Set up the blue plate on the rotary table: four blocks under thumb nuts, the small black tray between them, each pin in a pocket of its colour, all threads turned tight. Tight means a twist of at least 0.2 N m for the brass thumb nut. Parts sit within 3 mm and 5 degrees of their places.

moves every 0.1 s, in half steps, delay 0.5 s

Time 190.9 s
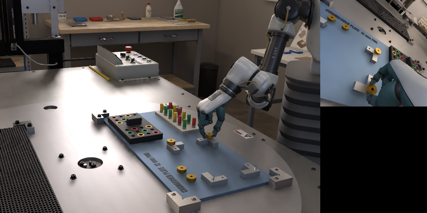C519 R544620539500600500403500476008t512530624i517562625m506545563r490543556l478542551e601610607

R502496502500508502500
R502496500500508502500t514532486
R502496500500508500500
R502496500500508500500
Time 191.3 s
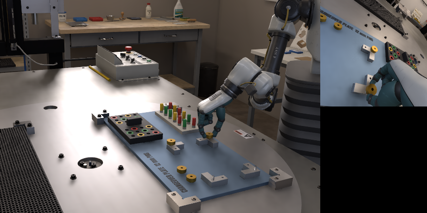C519 R543620539500600500401500485008t512530624i517562625m506545563r490543556l478542551e601609605

R502496500500508500500t515532486
R502496500500508500500
R502496500500508500500
R502496500500508500500
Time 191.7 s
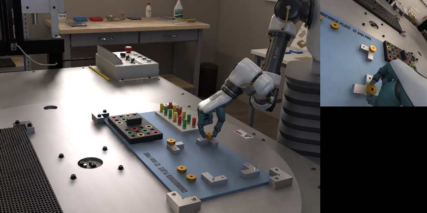C519 R543620539500600500401500490008t512530624i518562625m506545563r490543556l478542551e602609604

R502496500500508500500t516533485
R502496500500508500500
R502496500500510500500
R502496500500510500500
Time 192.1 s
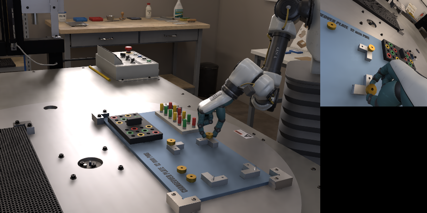C519 R543620539500600500400500494009t513530624i518562625m506545563r490543556l478542551e602609603

R502496500500508500500
R502496500500508502500
R502496500500508502500
R502496500500510500500
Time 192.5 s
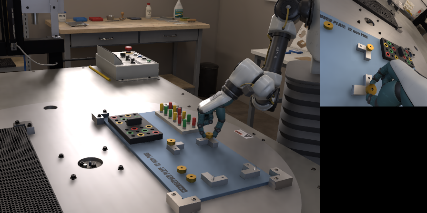C519 R543620539500600500400500498009t514530624i518562625m506545563r490543556l478542551e603608602

R500496500500510500500t516533485i503474488
R500496500500508500500
R502496500500508500500
R502496500500508500500i504476490
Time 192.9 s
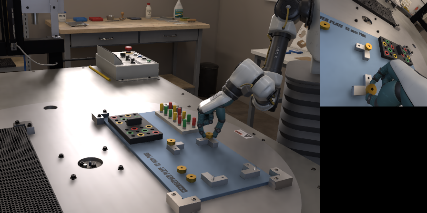C519 R544620539500600500400500503009t514530624i518562625m506545563r490543556l478542551e603608601

R502496500500498500500
hold
hold
Ri504475489
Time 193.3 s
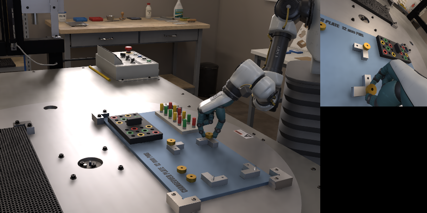C519 R543620539500600500400500507009t515529624i515562625m506545563r490543556l478542551e603608601

hold
Rt509521493i502484495
Rt501504499i500497499
Rt500498500i500502500
